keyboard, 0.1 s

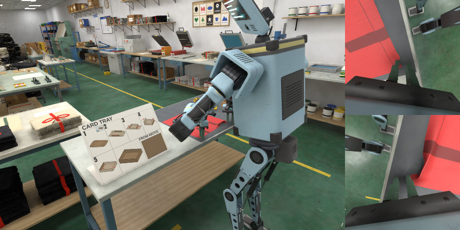R 383 656 1366, 0 100 1, -94 0 34, 19. L 155 655 1167, 0 100 1, 18 1 -98, 18. Base. Camera 1474, -2 40 92, 100 5 0

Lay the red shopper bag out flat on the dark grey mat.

R> r14 s1 z25 L> r14 s1 z26
